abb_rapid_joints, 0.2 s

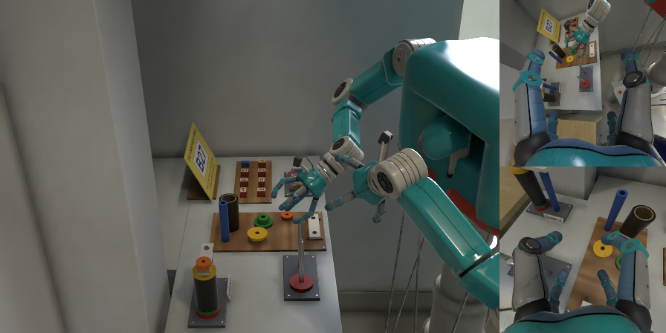R joints 8 53 -51 132 -14 -70 -149, 390 -269 132, 80 -1 -60, -44 -69 -58, 78, tips 0 -47 123, 43 0 123, 0 44 123, -44 0 123. L joints 51 45 -33 123 -84 70 -88, 359 53 376, -5 -78 -63, -95 -16 27, 126, tips 0 73 123, 73 0 123, 0 -73 123, -73 0 123. Torso joints 515. Base. Camera 903 1018 1091, -26 -82 -51, -94 33 -4
T_ROB_R: MoveAbsJ [7.6,53.2,-50.6,132.1,-14.0,-69.9,-149.4], vmax, fine, tool0;
T_ROB_R: g_MoveTo 77.6;
T_ROB_R: Set_thumb [0.0,-46.6,123.5];
T_ROB_R: Set_index [42.8,0.0,123.1];
T_ROB_R: Set_middle [0.0,44.4,123.2];
T_ROB_R: Set_ring [-43.7,0.0,123.4];
T_ROB_L: MoveAbsJ [50.7,45.4,-33.1,123.0,-84.3,70.3,-88.0], vmax, fine, tool0;
T_ROB_L: g_MoveTo 126.1;
T_ROB_L: Set_thumb [0.0,72.7,123.1];
T_ROB_L: Set_index [72.8,0.0,123.1];
T_ROB_L: Set_middle [0.0,-72.8,123.1];
T_ROB_L: Set_ring [-72.8,0.0,123.1];
Set_torso [515.4];
Set_base [0.0,0.0,0.0];

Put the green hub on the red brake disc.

T_ROB_R: MoveAbsJ [5.9,61.3,-48.1,127.4,-11.1,-58.1,-145.8], vmax, fine, tool0;
T_ROB_R: g_MoveTo 71.9;
T_ROB_R: Set_thumb [0.0,-45.7,123.5];
T_ROB_R: Set_index [35.4,0.0,122.1];
T_ROB_R: Set_middle [0.0,35.9,122.2];
T_ROB_R: Set_ring [-35.6,0.0,122.4];
Set_base [-0.1,0.0,0.0];
